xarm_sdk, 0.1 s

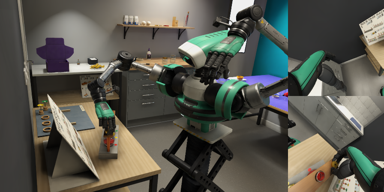R 512 -133 144, 0 -1 -100, 6 100 -1, 18, tips 15 30 124, 24 63 126, 6 63 126, -10 43 56, -22 42 51. L 371 304 486, 0 0 -100, -100 0 0, 96, tips 15 12 123, 21 -106 124, 4 -106 125, -13 -107 122, -28 -104 102. Base. Camera 1003 724 656, -60 -74 -32, -79 61 5
right.set_servo_cartesian([512.4, -132.8, 143.6, -179.6, -0.1, 176.5])
right.set_gripper_position(158)
right.move_thumb(15.1, 30.1, 123.9)
right.move_index(24.0, 62.9, 125.6)
right.move_middle(6.3, 63.1, 125.7)
right.move_ring(-10.3, 42.9, 56.0)
right.move_little(-22.3, 42.2, 50.8)
left.set_servo_cartesian([370.7, 303.5, 485.8, -180.0, -0.1, -90.0])
left.set_gripper_position(850)
left.move_thumb(15.0, 12.0, 123.1)
left.move_index(21.1, -105.7, 124.2)
left.move_middle(4.0, -106.2, 125.3)
left.move_ring(-12.6, -106.9, 121.5)
left.move_little(-28.2, -104.4, 102.2)
base.move(0.0, 0.0, 0.0)

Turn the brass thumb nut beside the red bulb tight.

right.set_servo_cartesian([511.4, -133.7, 144.9, -179.8, 0.4, 176.5])
right.set_gripper_position(29)
right.move_thumb(18.9, 41.0, 120.9)
right.move_index(22.1, 54.7, 123.4)
right.move_middle(6.3, 55.8, 122.5)
right.move_ring(-10.6, 42.3, 55.9)
right.move_little(-21.9, 42.3, 50.8)
left.set_servo_cartesian([369.9, 303.9, 485.4, -179.9, -0.1, -90.0])
base.move(-0.1, 0.0, 0.0)
